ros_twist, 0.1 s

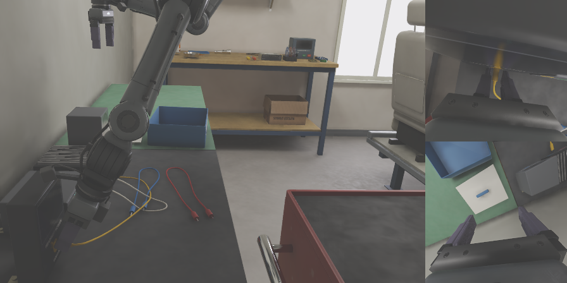R 515 3 375, 0 0 -100, 0 100 0, 94. L 257 717 52, 45 13 -88, 27 -96 0, 24. Base. Camera -151 1301 511, 17 -93 -33, -98 -20 4

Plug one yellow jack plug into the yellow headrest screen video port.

right_twist: {linear: {x: 0.000, y: 0.000, z: 0.000}, angular: {x: 0.00, y: 0.00, z: 0.00}}
right_gripper: {position: 0.094}
left_twist: {linear: {x: 0.000, y: 0.000, z: 0.000}, angular: {x: 0.00, y: 0.00, z: 0.00}}
left_gripper: {position: 0.026}
cmd_vel: {linear: {x: -0.003, y: -0.001}, angular: {z: 0.01}}
